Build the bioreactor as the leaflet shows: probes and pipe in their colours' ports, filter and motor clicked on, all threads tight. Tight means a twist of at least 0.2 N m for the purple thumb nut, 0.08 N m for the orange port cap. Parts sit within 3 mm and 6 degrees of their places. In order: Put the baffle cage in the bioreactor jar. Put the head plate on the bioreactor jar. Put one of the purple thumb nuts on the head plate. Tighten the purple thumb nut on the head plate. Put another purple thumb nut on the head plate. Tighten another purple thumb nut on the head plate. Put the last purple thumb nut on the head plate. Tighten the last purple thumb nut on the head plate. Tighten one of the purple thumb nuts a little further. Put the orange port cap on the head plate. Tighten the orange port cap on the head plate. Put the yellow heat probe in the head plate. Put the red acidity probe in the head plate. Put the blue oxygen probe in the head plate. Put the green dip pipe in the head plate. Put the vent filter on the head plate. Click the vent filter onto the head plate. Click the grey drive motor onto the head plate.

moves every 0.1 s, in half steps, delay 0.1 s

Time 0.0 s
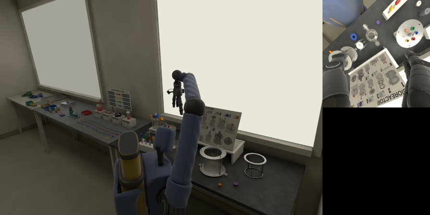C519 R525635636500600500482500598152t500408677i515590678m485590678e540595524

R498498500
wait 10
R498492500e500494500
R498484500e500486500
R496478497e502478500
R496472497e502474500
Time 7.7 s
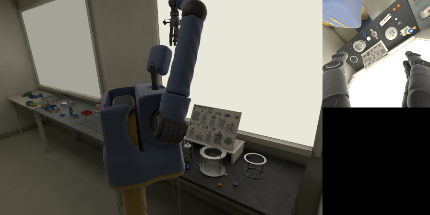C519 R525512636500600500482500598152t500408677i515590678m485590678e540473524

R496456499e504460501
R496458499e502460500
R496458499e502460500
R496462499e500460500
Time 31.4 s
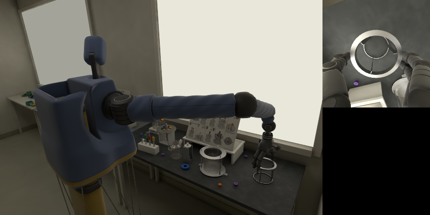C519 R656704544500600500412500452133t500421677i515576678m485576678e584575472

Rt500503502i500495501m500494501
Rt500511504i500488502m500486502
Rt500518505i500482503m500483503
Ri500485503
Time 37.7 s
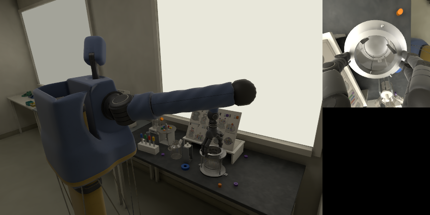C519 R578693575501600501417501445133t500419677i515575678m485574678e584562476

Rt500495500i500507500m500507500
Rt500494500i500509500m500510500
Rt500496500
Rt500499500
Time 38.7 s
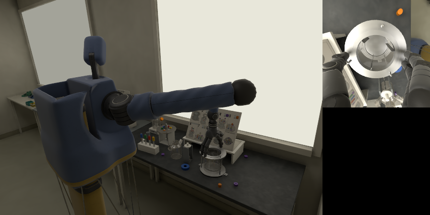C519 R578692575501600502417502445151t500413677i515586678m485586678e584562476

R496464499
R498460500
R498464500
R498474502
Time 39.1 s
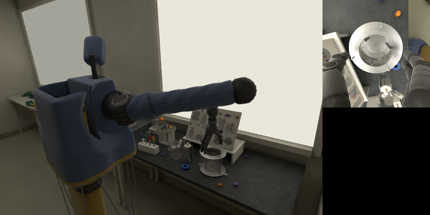C519 R578685575502600502417502445151t500413677i515586678m485586678e583559474

R496486501
R496494501
hold
hold
R485494516500510500500t500507500i500492500m500493500
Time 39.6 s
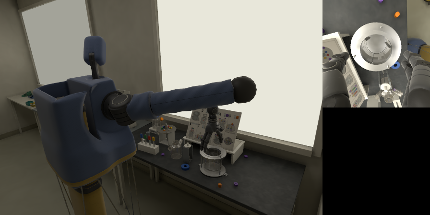C519 R578683575501600502417502445151t500413677i515586678m485586678e583558474

R473490534500522500500t500512500i500487500m500487500e505490533
R459486557500532500500t500512500i500487500m500488500
R449482571500540500500t500508500i500488500m500488500
R441480582500548500500t500505500i500487500m500488500
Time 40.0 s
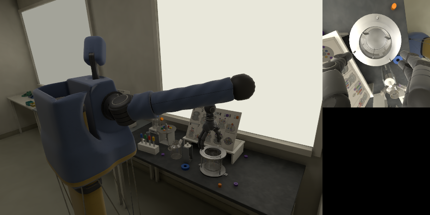C519 R574682582501600502410502457128t500423677i515574678m485575678e583556481

R436478587500552500500t500504500i500487500m500488500e506492596
R436478587500552500500t500506500i500487500m500488500e501490599
R436480587500552500500t500508500i500487500m500488500e497492599
R436480589500554500500t500509500i500487500m500488500e495498598
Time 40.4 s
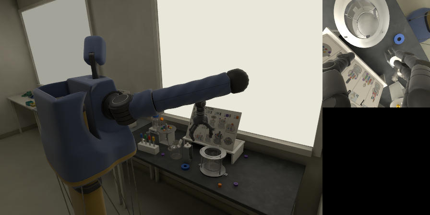C519 R561678600502600501400502493108t500430677i515559678m485561678e584553502

R436478589500554500500t500509500i500488500m500488500e492494596
R434480591502554500500t500509500i500488500m500488500e478470604
R434482589500552500500t500510500i500488500m500488500e474468603
R436478589500552500500t500510500i500488500m500488500e475488597
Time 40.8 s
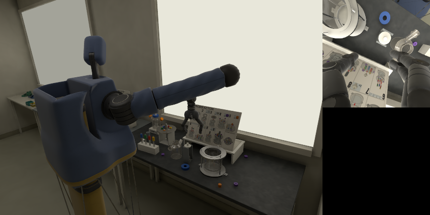C519 R547674619502600500406502533083t500440677i515545678m485547678e581550526

R436480589502554502500t500510500i500489500m500488500e476504591
R436484587502554500500t500511500i500495500m500495500e468490590
R436484589502554500500t500512500i500496500m500495500e457474597
R436484589502552500500t500512500m500496500e458488593
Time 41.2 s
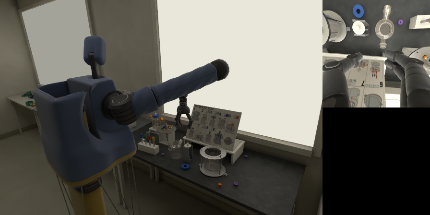C519 R533671639501600499426501567058t500452677i515532678m485534678e574546547

R434486589502552500500t500512500e463506585
R434488589502554500500t500504498i500496499m500495499
R434488591502554500500t500503499i500499500m500499500e453502586
R436492587502552500500t500505499i500497500m500497500e442488586
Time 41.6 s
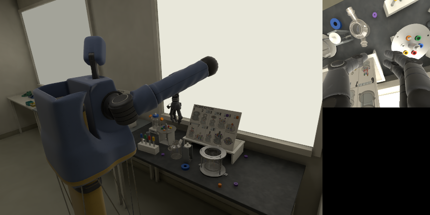C519 R520668658501600499458501591042t500466677i515530678m485530678e565545567

R436492587502552498500t500512498i500493499m500493499e443500584
R439498580502548500500t500501500i500499500m500499500e455522572
R447502571502542500500t500498501i500503500m500503500e460532565
R456508562502538500500i500505501e463530557
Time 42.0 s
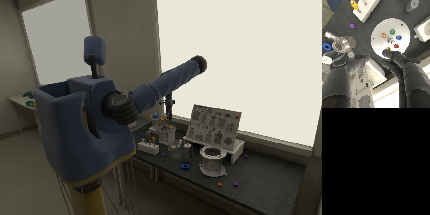C519 R507667676500600499495501600030t500473675i515525677m485525677e552545585

R464514549502532498500
R475518533502522498500
R481520517502516500500
R491512507
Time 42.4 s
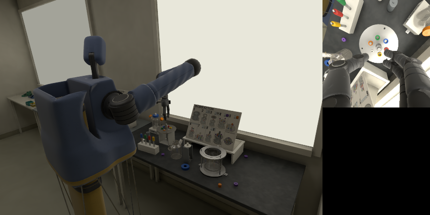C519 R499670687500600500519500598039t500468676i515530678m485530678e545550595

R496502501
hold
hold
hold
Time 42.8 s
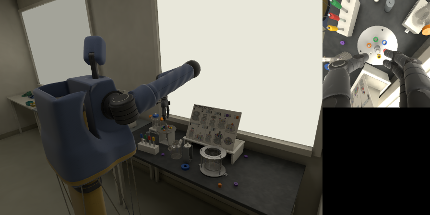C519 R498672688500600500522500597039t500468676i515530678m485530678e545552596

hold
R498500500
hold
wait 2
R496516499
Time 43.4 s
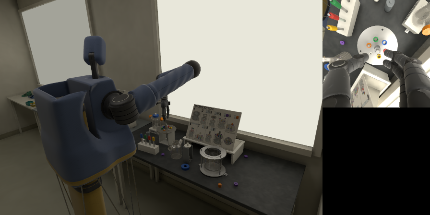C519 R498672688500600500522500597039t500468676i515530678m485530678e546552596

R498534500
R498550500
R498558500
R498554500e496534512
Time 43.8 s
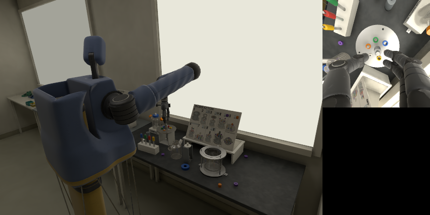C519 R498679688500600500522500597039t500468676i515530678m485530678e546557597

R496544499
R496530499
R496520499
R498510500
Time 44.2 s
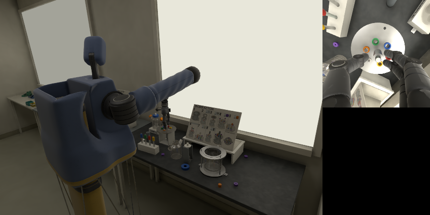C519 R498690688500600500522500597039t500468676i515530678m485530678e546564599

hold
hold
hold
Rt500505500i500495500m500496500
hold
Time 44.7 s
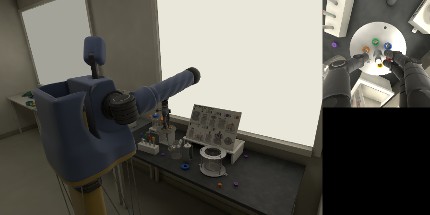C519 R499691688500600500522500597039t500468676i515530678m485530678e546564599

Rt500505500i500495500m500496500
Rt500505500i500495500m500496500
Rt500505500i500495500m500496500
Rt500505500i500495500m500496500
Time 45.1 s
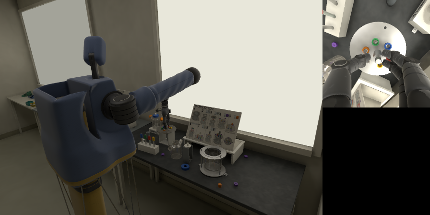C519 R499691688500600500522500597029t500474676i515525678m485526678e546564599

Rt500505500i500500499m500496500
Rt500505500i500501499m500496500
Rt500505500m500496500
Rt500500499i500499500m500499500
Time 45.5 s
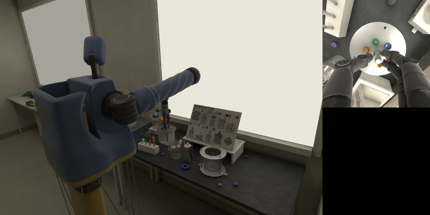C519 R499691688500600500522500597020t500481677i515524678m485522678e546564599

Rt500514494i500487496m500489496
Rt500528485i500476491m500477490
R496498499t500537478i500468486m500469485
Rt500532482i500473489m500474488
R496484499t500527486i500477491m500477491
